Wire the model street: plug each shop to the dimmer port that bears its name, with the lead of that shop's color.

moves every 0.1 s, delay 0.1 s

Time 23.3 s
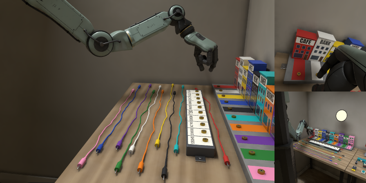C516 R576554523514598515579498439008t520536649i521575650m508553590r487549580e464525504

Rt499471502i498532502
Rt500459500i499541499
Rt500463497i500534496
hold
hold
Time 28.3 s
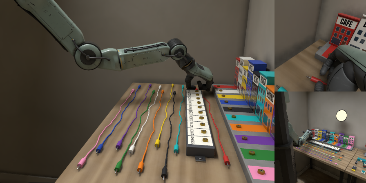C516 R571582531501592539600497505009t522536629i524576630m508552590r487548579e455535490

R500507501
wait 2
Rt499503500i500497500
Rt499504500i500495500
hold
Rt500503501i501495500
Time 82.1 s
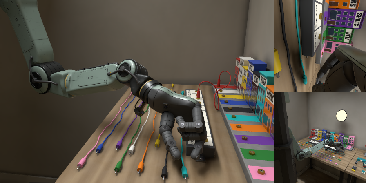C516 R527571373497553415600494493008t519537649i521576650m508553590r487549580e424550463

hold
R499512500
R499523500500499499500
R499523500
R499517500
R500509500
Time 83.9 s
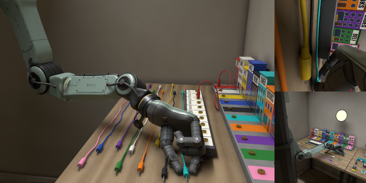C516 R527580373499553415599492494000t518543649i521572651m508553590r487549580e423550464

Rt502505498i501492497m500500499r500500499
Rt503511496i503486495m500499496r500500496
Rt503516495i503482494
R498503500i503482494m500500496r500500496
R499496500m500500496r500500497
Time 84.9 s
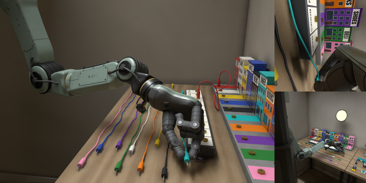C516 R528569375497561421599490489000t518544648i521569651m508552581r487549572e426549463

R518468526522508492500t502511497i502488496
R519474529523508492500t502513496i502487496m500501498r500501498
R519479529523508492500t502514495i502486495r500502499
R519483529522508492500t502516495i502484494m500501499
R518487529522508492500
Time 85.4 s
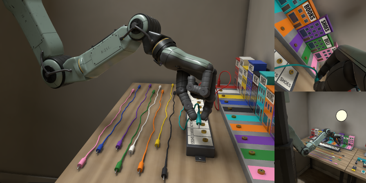C516 R538553390501588453593482469000t518544648i522569651m508553577r487551568e438543458

R518489529523508492500t502511497i501489497r499500499
R518491529523508492500t503512496i502488496
R518494530522508492500t503514495i503486495
R519496531522508491500t503515495i503484494
R519499532522507491500
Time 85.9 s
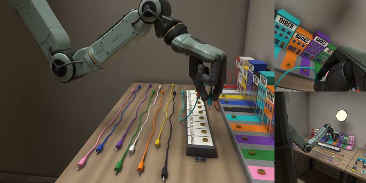C516 R549548408512599493584486448000t518544648i522568651m508554576r486552567e446538456

R520504532522507492500
R521510532522508492500
R524521528522508491500
R527530522520507492500
R526531512513505495500
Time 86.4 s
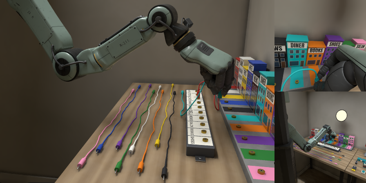C516 R562553427530590530573499432000t518544648i522568651m508554576r486552567e447538458

R523526503505502497500
R514515499
R504505499
Rt503513496i502487495
Rt502508497i500492497
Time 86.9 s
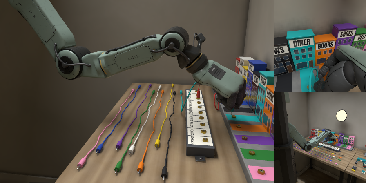C516 R572563431535585540571504429000t518544648i522568651m508554576r486552567e450536458

Rt502507498i500493498
Rr500500501
hold
Rt502507498m500500501
hold
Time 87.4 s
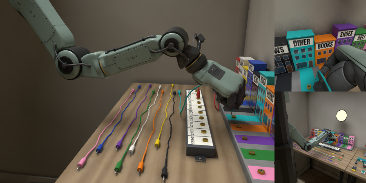C516 R572564431536585539571503429000t518544648i521569651m508554576r486552568e449536458

hold
hold
hold
hold
hold
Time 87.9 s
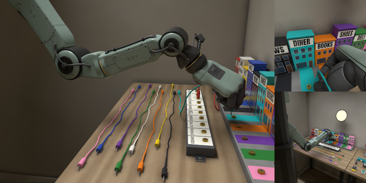C516 R572564431536585539571503429000t519544648i521569651m508554577r486552568e449536458

R506500508499500499500
R512500515497500498500
R510502512
R504504506
R501504501
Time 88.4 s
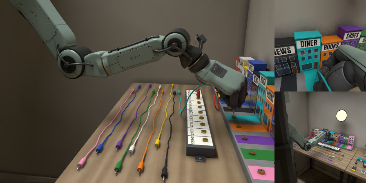C516 R575564435537585537571500429000t519544648i521569651m508554577r486552568e451536460

R500504500
R500504500
R500505500
hold
hold
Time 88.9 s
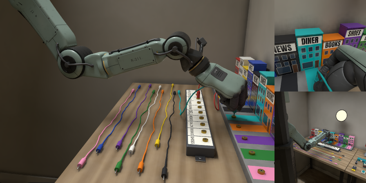C516 R576566435537585537571500429000t519544648i521569651m508554577r486552568e451536461

hold
hold
R499503501499500499500t502511497i502488496
R499506501498500498500t502513496i502486495
R499507501498500498500t502514496i503485495m500500499
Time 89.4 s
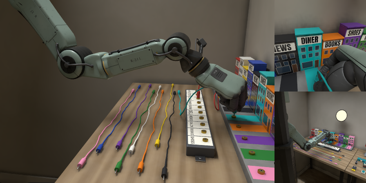C516 R576567435538585537571499429000t519544648i521569651m508554577r486552568e450537461

R499508501t502517494i503482493
R500507501t502520493i503480492
Rt503522492i504477491
Rt503525490i505475489
Rt504527489i505473487
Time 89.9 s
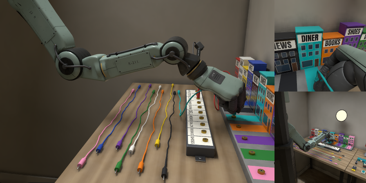C516 R575568435540585535571496429000t519545648i522568650m508554576r486552568e449538462

Ri503473487
Rt504527489
R500506501
R500508501
R500511501
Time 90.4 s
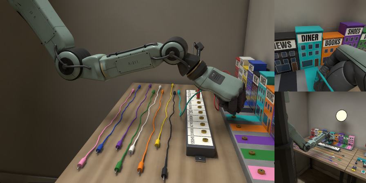C516 R575569435540585535571496429000t519545648i523567650m508554576r486552568e449538462

R500515501
R500516501
hold
R502503505t506516493i504478490
R501495505
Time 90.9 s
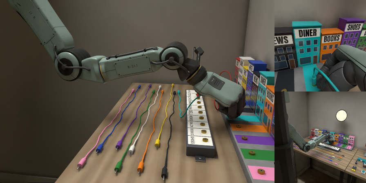C516 R575572434540585535570496429000t516554645i523563649m508554576r486552568e448538461

R501493505t504492504i499505502m500499514r501497512
Rt504495504
Rt504497503
Rt504500502
Rt505498502i500498500
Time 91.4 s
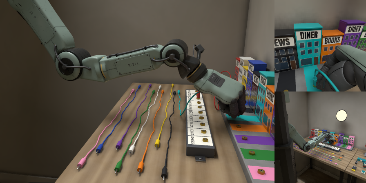C516 R575570435539585535570497429000t515551648i522568651m508552589r487549579e448538462

R501500501t506490501i500501499
R500500499t507484500i500505499
Rt507483500i499507499
Rt503489499i499505500
R502496501t499499500
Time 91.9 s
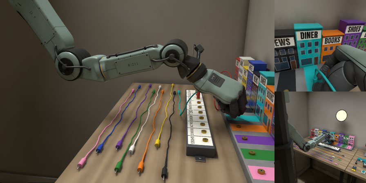C516 R575570435539585535571497429006t521538648i521573650m508553590r487549580e448538462

R504492503t497504500
R504493504
hold
hold
hold
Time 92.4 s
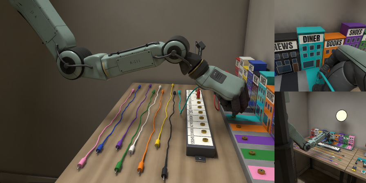C516 R576568436539585535571497429007t519538648i521575650m508553590r487549580e450537462

R499500500
Rt500503500i500497500
R500501500t500504500i500496500
R500501500i501496500
Rt500504500i501495500
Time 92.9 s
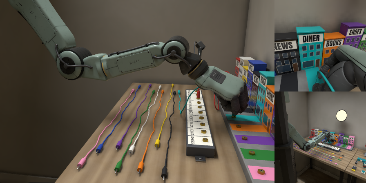C516 R576568436539585535571497429003t519540648i521572650m508553590r487549580e449537462

Rt500499500i501496500
R500501500
Rt501511497i501490497m500500498r500500499
R500501500t502522493i503481492m500499496r500500496
R501501500t503529489i505474488
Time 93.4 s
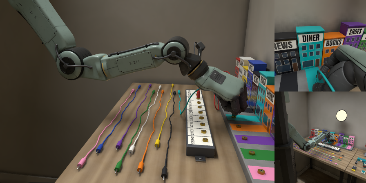C516 R576569436539585535571497429000t520541649i522568650m508553589r487549580e449537462

R501502499m500500496r500500496
R500502500m500500496r500500497
R500502500m500500496r500500497
Rm500500496r500500497
Rm500500496r500501497
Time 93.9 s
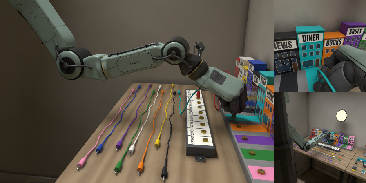C516 R576569436539585535571497429000t519543648i522567650m508552583r487549574e449537462

hold
Rm500500496r500501497
R500504500
R500507499
R499511499m500502499r500501498
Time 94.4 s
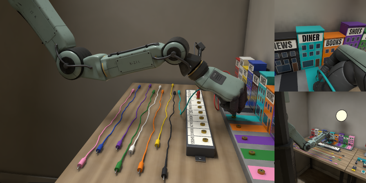C516 R576569436540585535571496429000t520543648i522567650m508553577r487550569e449537462

R499514500
R500514500
hold
R500509500
R500504500
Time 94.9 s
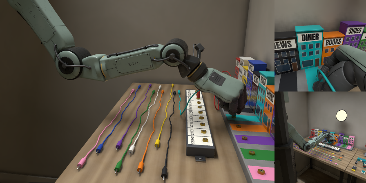C516 R576569435541584535571496429000t520543648i522567650m508554576r487551567e449537462

R501503500
hold
hold
R500502500t502524491i504478490m500499501r500500501
R499499499t501512496i502490496m500501504r500499505
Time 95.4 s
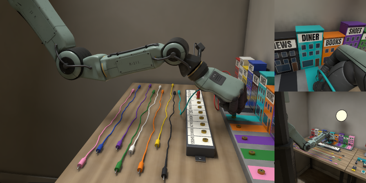C516 R576569435540585535571496429000t520543648i522567650m508554576r487551567e449537462

R495492496t500498500i500504500m500497508r500499506
R489483495499500500500t500493500i499508500m500499507r500496509
R483471504498500501500t500492501i499509501r500498508
R480467520498500503500i499507501m500500503
R482473538498499504500t500498500i500502500m499500503
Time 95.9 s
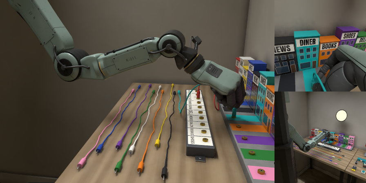C516 R572562435539586534571496429006t520538648i521574650m508553584r487547577e447539462

R485482552497499504500
R485490559496499505500m500500503
R485495561496499505500
R485500562497499505500t500501500m500500502
R485503562497499505500t500506499i500495499m500500499r500501499
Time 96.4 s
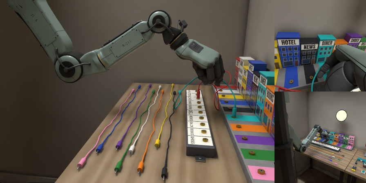C516 R562553462532590529571497430009t520537648i521576650m508552589r487548579e443543474

R485505561496499505500t501511497i501489497m500500496r500500497
R486506560496499505500t501514496i502486496r500500496
R486508559497499505500t500508498i501492498m500500496
R486510559497499505500t500500501i500500501m500500496r500500497
R486514558497499505500t499496502i499503502m500500496r500500497
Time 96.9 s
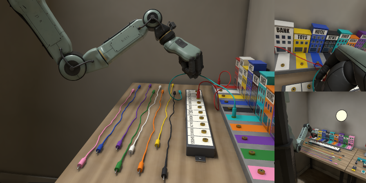C516 R554556495524594522572498430000t520549645i523565647m508552585r487548576e441544489

R486518555498499504500m500500496r500500497
R489527543499499503500i500502501r500501497
R492531529m500500499
R496521514t500499501i500502501m500500502r500501500
R499506504500499500500t500498501m500500503r500500502
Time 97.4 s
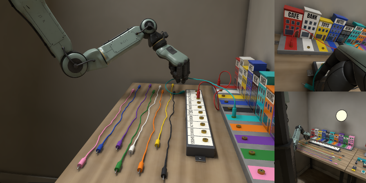C516 R548568521518597518573500431000t520545647i522568649m508553580r487549571e438544499

Rm500500504r500500503
Rm500500503r500500503
Rm500500503r500500503
hold
Rm500500502r500500502
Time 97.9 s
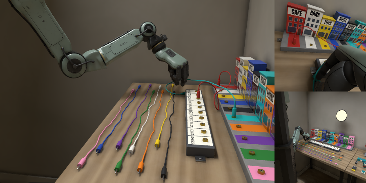C516 R548570522518597519573500432000t519544648i522570650m508552585r487549575e437544499

hold
R502494499498497501500t501506498i501494498
R505486498495492503500t502514496i502486495m500500498r500500498
R509486496491486506500t502522492i503479491m500500496r500500497
R512495495489482508500t502521491i503481491r500500497
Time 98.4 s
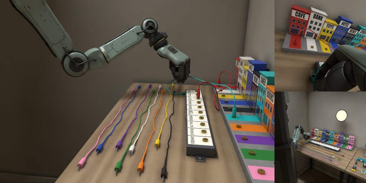C516 R549566521513598515579499438000t520549647i523564648m508552585r487549576e439543499

R513505494489482507500t502518492i503482492m500500496r500500497
R512512493491485506500t500495502i499505502m500500506r500499506
R509511495494490503500t501504499i501496499m500500505r500499504
Rt502513496i503487495m500500501r500501500
Rt500495502i499504502m499500503r500500502
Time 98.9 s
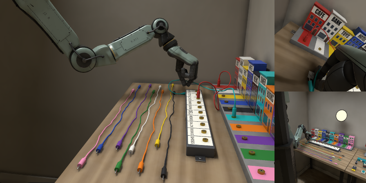C516 R554569518500600500592500462000t520550647i522565649m508552587r487548578e447539499

Ri499505502
Rm500500504
hold
hold
R500507500500510501500
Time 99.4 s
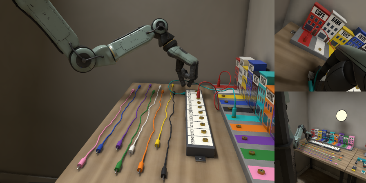C516 R554569518501600500592500461000t519544649i522569651m508552590r487548579e447539499

R501512500500518501500
R501508501
hold
R500500499500498500500
Ri499502500
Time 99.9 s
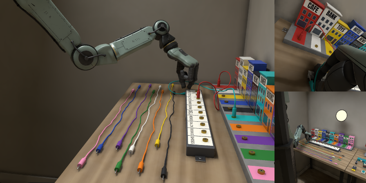C516 R555571518500600500585500447000t519544649i522568650m508552590r487548580e449537501

hold
hold
hold
R500504500500503501500
R499507501500504501500
R499513501
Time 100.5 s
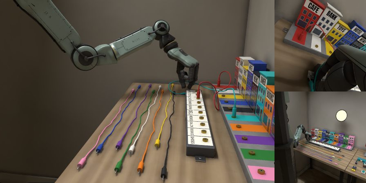C516 R555571518500600500585500447000t520544649i522568650m508552590r487548580e449537501

R499519501500501501500i499502501
R498522501
R497525503
R496526510i499506503
R495525519i498508503
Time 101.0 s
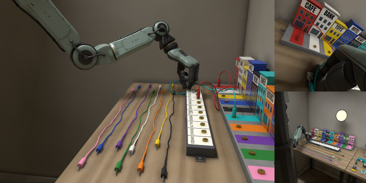C516 R556572517503600500583498445000t520544649i522565649m508552590r487548580e449537502

R495525527
R498508529i500502501
R495506526i500501500
R497501522i500498499
R499498514i501497498
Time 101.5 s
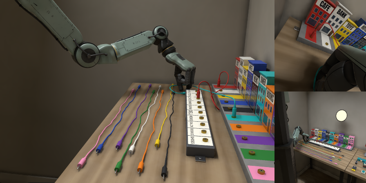C516 R554578530500600500583500445000t520544649i521572652m508552590r487548580e449536507

R500492505i501497499
R500481501
R500474500
R500483500
R500495500i500501500
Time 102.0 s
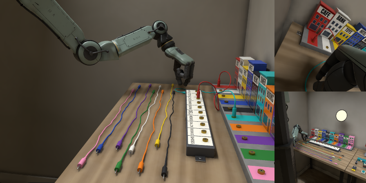C516 R553571533500600500584500445000t520544649i522568650m508552590r487548580e451534509

hold
hold
R501490495501495500500
R502483490503490499500
R502489488505484499500
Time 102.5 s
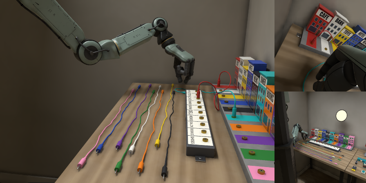C516 R554568533500600501585501448000t520544649i522569650m508552590r487548580e451534508

R502498489506479499500
R502501490507477499500
R502502490507477499500
R502501490507477499500
R502502490508477500500
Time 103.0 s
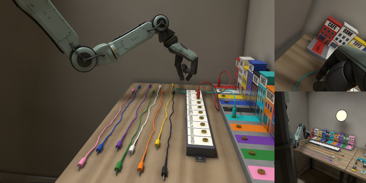C516 R555565527499599512599503484000t520544649i522569650m508552590r487548580e448539497

R502502490508477500500
R503502489507478499500
R503507486506482499500
R503512484505487499500
R502510489503494500500
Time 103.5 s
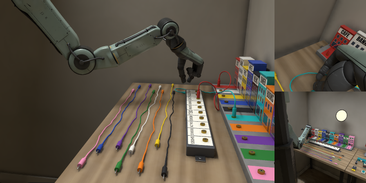C516 R556567522493597522597501526000t520544649i522569650m508552590r487548580e450539487

hold
R500500500500500500500
hold
R500501500
R500508500
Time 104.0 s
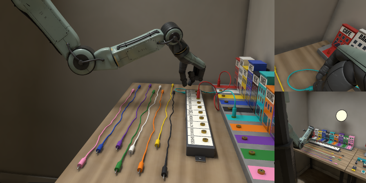C516 R556569519492597525595500531000t520544649i522569650m508552590r487548580e451538485

R499515501499499501500
R499517501
R500515500
R500512499
R499508500
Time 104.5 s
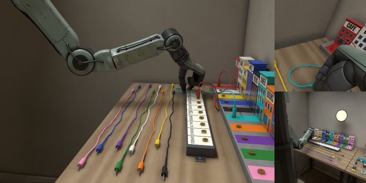C516 R556576519491597524595501532000t521544649i522569650m508552590r487548580e450539485

R492504507t498500499
R485503518i499499500
R483503532
R487501542
R498501540t500501500
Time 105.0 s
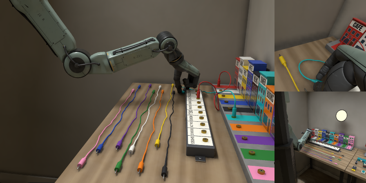C516 R551578527491597524595501532000t518543648i521570651m508552590r487548580e445542488

R507500531t501501500
R507497517
R503492506t501502500
R500481500
R500474499t500501500
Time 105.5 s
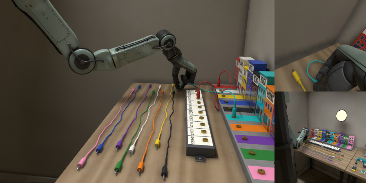C516 R552577540491597523595501532000t519544648i521569650m508552590r487548580e448539493

R501482499
Rt500499500
hold
hold
R499493500501507500500t500498500i500502500
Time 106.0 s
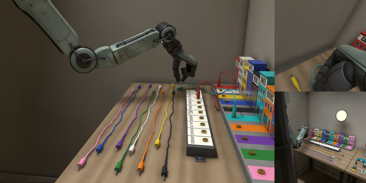C516 R552570540491597524595501532000t519544648i522569650m508552590r487548580e449538494

R499488500501514500500t500495500i499505500
R498489500500518500500t500493500i499507500
R498494500499521500500
R498498499500523500500
R498501499500523499500
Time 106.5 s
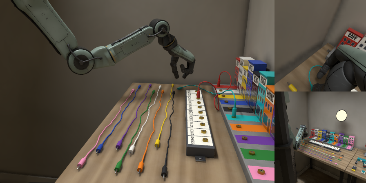C516 R552565540498597526600501506007t519537648i521575650m508552590r487548580e445540496

R498502499500523499500
R497503499500523500500
R497504499499523500500
R498505499499522500500
R498509499500520500500
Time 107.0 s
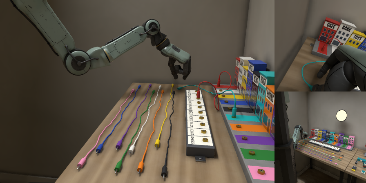C516 R551567539510596524592500462008t519537648i521575650m508552590r487548580e441542501

R499512500500516500500
R499509500499509500500
hold
hold
hold
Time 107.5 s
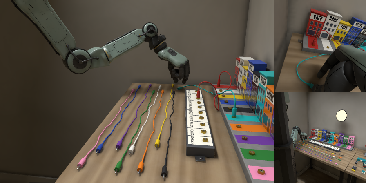C516 R551571538516596521580499441008t519537648i521575650m508552590r487548580e441541504

R500511501501500501500
R501521501
R500522500500501501500
R500517500
R500510500
